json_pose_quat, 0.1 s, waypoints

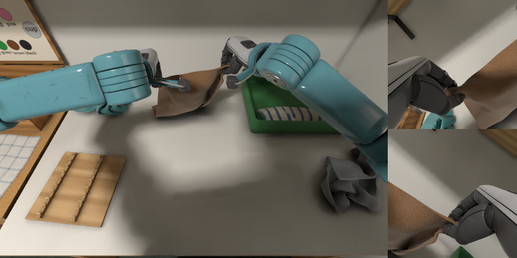R 617 -88 218, 42 20 -89, 87 18 46, 0, tips 15 43 122, 18 59 126, 4 54 123. L 565 95 211, 37 -5 -93, -92 -17 -36, 0, tips 17 -44 122, 21 -58 125, 4 -57 124. Base. Head 0 52. Camera 166 0 519, 62 0 -78, 0 -100 0
{"right": {"position": [0.617, -0.088, 0.218], "rotation": [0.108, 0.602, 0.762, 0.214], "gripper": 0.000, "thumb": [0.015, 0.043, 0.122], "index": [0.018, 0.059, 0.126], "middle": [0.004, 0.054, 0.123]}, "left": {"position": [0.565, 0.095, 0.211], "rotation": [0.103, -0.748, 0.635, -0.163], "gripper": 0.000, "thumb": [0.017, -0.044, 0.122], "index": [0.021, -0.058, 0.125], "middle": [0.004, -0.057, 0.124]}, "base": [0.000, 0.000, 0.000], "head": [0.000, 0.901]}

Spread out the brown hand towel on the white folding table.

{"right": {"position": [0.580, -0.101, 0.261], "rotation": [0.121, 0.623, 0.742, 0.216], "thumb": [0.018, 0.061, 0.114], "index": [0.019, 0.040, 0.118], "middle": [0.004, 0.050, 0.121]}, "left": {"position": [0.558, 0.089, 0.258], "rotation": [0.128, -0.705, 0.670, -0.195], "thumb": [0.018, -0.063, 0.113], "index": [0.020, -0.042, 0.118], "middle": [0.004, -0.052, 0.121]}, "head": [0.000, 0.909]}
